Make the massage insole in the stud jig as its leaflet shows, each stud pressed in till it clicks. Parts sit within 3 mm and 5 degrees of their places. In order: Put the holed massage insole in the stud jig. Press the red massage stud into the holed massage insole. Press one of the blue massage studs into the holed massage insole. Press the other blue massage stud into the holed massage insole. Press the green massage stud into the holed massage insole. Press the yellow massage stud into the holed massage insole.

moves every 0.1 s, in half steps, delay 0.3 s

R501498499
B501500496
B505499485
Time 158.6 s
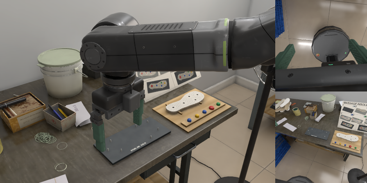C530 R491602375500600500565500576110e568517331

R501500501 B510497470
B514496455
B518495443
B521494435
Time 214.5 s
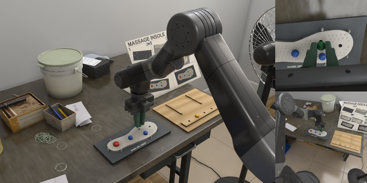C530 R503673476500600500577500563016e534554413

R501508499
R501508499
R501508499
R501512499
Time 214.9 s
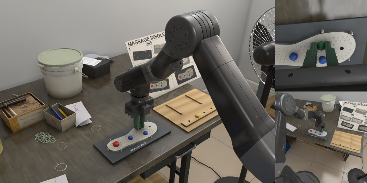C530 R503676476500600500577500563016e534555414

R501516499
R501520499
hold
hold
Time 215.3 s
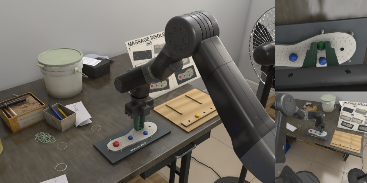C530 R503676476500600500577500563016e533556414

R501510499
R501502499
hold
hold
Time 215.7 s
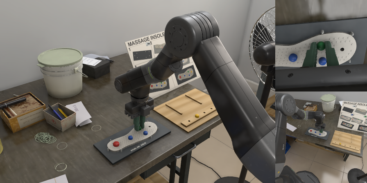C530 R503676476500600500577500563016e533556414

R501498499
hold
hold
hold
R501498499500500500513
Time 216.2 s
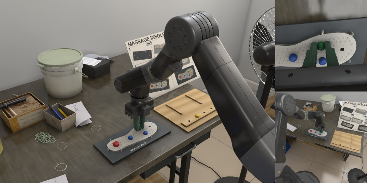C530 R503676476500600500577500563016e533555414

hold
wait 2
R501496499
R503480500
R506460500
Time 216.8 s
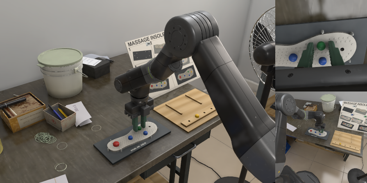C530 R503676476500600500577500563029e533555414

R526444508
R553440516
R580458525
R597482530
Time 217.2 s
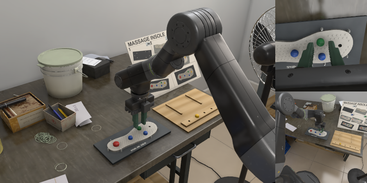C530 R505669476500600500577500564029e536551412

R605498534
R606500536
R605498534
R605498534
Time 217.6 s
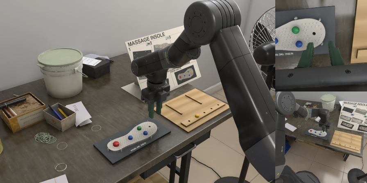C530 R524664483500600500577500563029e547547415

R605500534
R603502536
R597510533
R587520529
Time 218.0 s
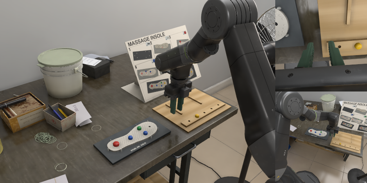C530 R547664491500600499577500564029e558547420

R562530519
R531534507
R510522501
R501508499
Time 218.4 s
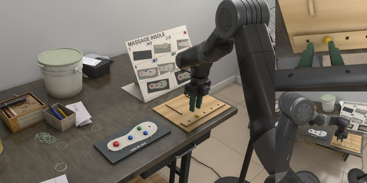C530 R565668497500600499577501563029e567550426

hold
hold
hold
hold
hold
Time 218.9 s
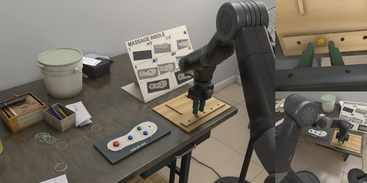C530 R566671498500600500577500563029e567552428

R499498499
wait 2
R500510497
R498522496
R498524496
R500518497
hold
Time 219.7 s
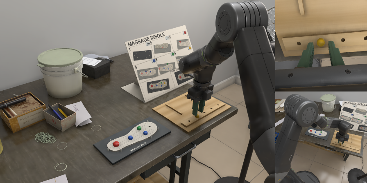C530 R566674498500600500577500563029e567553429

hold
R499498499501500501471
hold
hold
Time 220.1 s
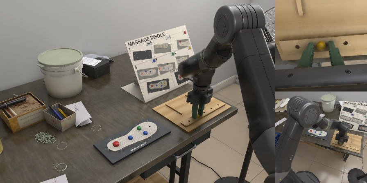C530 R566676498500600500577500563029e567554430

hold
hold
R501488499
R500476497
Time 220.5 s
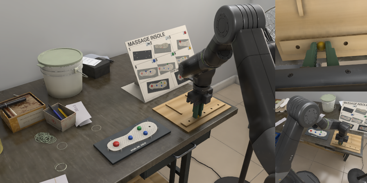C530 R566676498500600500577500563016e567554430

R496458496
R486448495
R458448486
R431460474
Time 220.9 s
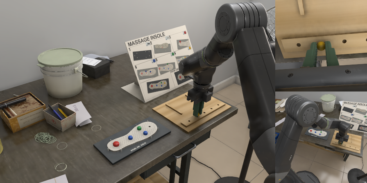C530 R565672497500600500577500563016e567551428

R412478468
R405492467
R403498467
R403500467500500500500
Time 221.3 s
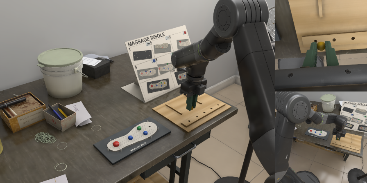C530 R552663493500600500577500563016e561546421

R403502467
R404502468
R411508469
R424514473
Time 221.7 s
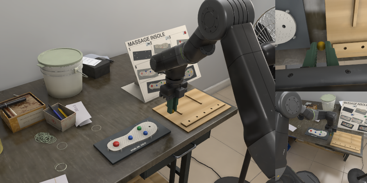C530 R531664486501600500577499563016e551547416

R450524481
R474526490
R491516497
R499504499
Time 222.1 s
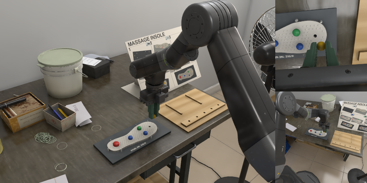C530 R515667481501600500577499563016e542549414

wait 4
R504498498
hold
R503500500
hold
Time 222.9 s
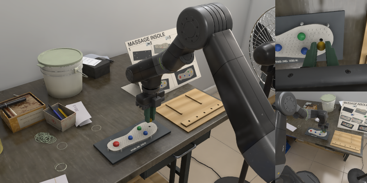C530 R514669480500600500577500563016e541550414

hold
R501510499
R500522497
R500526497
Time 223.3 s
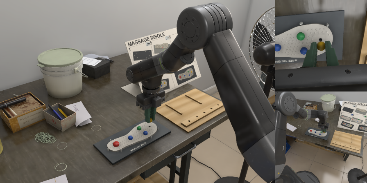C530 R514669480500600500577500563016e541551415

R500518497
R501512499
R501508499
R501508499
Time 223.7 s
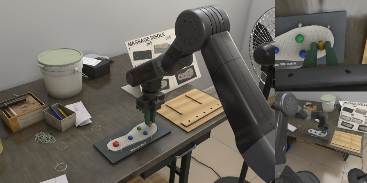C530 R514674480500600500577500563016e539553416

R501508499
R501508499
R501512499
R501516499
